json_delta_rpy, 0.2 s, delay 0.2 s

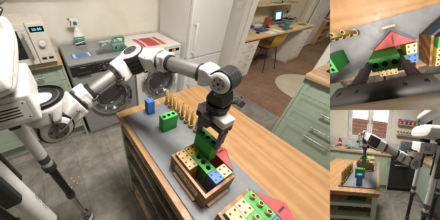R 670 -302 172, 0 0 -100, -2 -100 0, 78. Base. Camera 316 -536 606, 45 63 -63, 83 -55 4

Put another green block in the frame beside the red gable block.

{"arm": {"position": {"x": 0.1, "y": 2.2, "z": -22.9}, "grip": 0.62}}
